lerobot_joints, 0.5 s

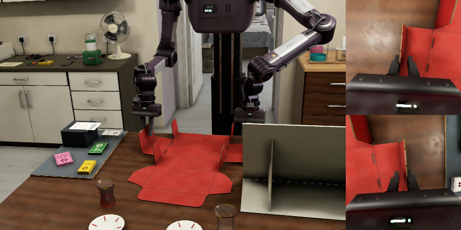R joints -2 8 1 91 -38 -77 36, 460 -228 60, 18 1 -98, 2 -100 0, 20. L joints 52 42 -87 89 -56 -33 127, 450 182 60, 17 0 -98, 2 -100 0, 20. Torso joints 849. Base. Camera 1732 338 658, -88 -31 -35, -32 95 -5
{"right_j1.pos": -1.6, "right_j2.pos": 7.7, "right_j3.pos": 1.5, "right_j4.pos": 91.0, "right_j5.pos": -38.4, "right_j6.pos": -76.6, "right_j7.pos": 36.5, "right_grip.pos": 18, "left_j1.pos": 51.9, "left_j2.pos": 42.0, "left_j3.pos": -86.8, "left_j4.pos": 89.4, "left_j5.pos": -56.4, "left_j6.pos": -33.1, "left_j7.pos": 127.4, "left_grip.pos": 18, "t1.pos": 849.4, "forward.pos": 0.0, "left.pos": 0.0, "turn_left.pos": 0.0}

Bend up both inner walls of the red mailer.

{"right_j1.pos": -1.3, "right_j2.pos": 7.4, "right_j3.pos": 1.6, "right_j4.pos": 90.7, "right_j5.pos": -38.5, "right_j6.pos": -77.2, "right_j7.pos": 36.4, "right_grip.pos": 0, "left_j1.pos": 51.9, "left_j2.pos": 41.9, "left_j3.pos": -86.8, "left_j4.pos": 89.2, "left_j5.pos": -56.2, "left_j6.pos": -33.2, "left_j7.pos": 127.3, "left_grip.pos": 0, "t1.pos": 849.3, "forward.pos": 0.0, "left.pos": -0.2, "turn_left.pos": 0.0}
